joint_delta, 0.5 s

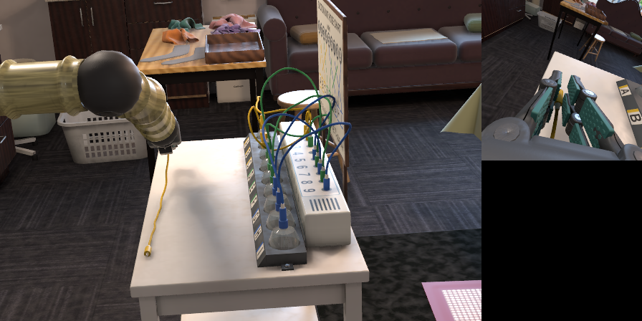R joints 96 34 61 106 34 -2 49, 748 108 884, 26 87 -42, 96 -26 6, 13. Torso joints 621. Base. Camera 303 -1840 1515, 30 90 -33, 94 -33 -6

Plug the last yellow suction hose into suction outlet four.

R710393328486419426689487
